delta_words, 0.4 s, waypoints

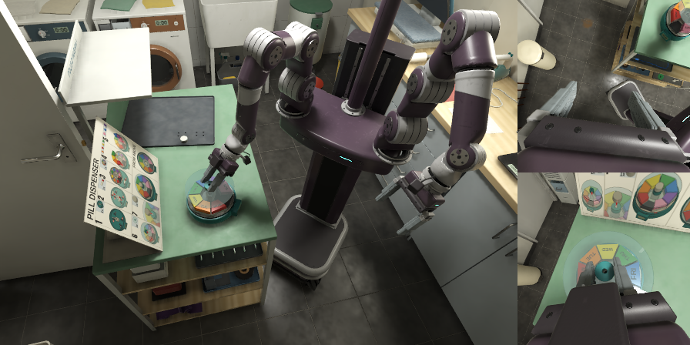R -138 884 637, -54 73 -42, -61 0 79, 35. L 382 702 423, -42 90 -12, -31 -1 95, 94. Base. Camera 1009, 3 79 62, 100 -4 0

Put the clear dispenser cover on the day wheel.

R down 10 away 1 close 35 L right 0 B500500500
